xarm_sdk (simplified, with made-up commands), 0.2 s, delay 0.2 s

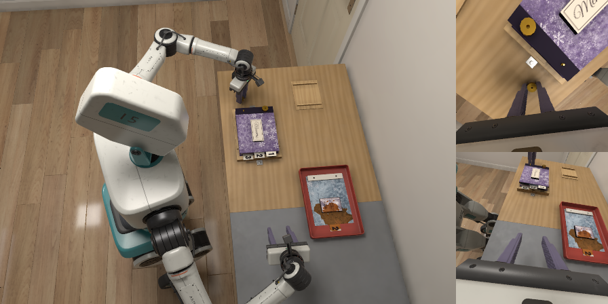R 397 -301 908, 19 64 -74, 96 -29 0, 54. L 514 308 815, 0 0 -100, -82 -57 0, 25. Base. Camera 108 -504 2193, 17 39 -91, 93 -37 1
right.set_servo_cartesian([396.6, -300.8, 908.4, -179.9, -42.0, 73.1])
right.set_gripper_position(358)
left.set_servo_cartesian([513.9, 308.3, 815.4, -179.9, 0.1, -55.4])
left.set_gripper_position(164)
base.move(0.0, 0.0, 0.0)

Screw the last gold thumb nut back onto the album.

right.set_servo_cartesian([396.7, -300.8, 908.3, -179.9, -42.0, 73.1])
left.set_servo_cartesian([513.6, 307.5, 849.3, -179.9, 0.1, -25.1])
left.set_gripper_position(1)
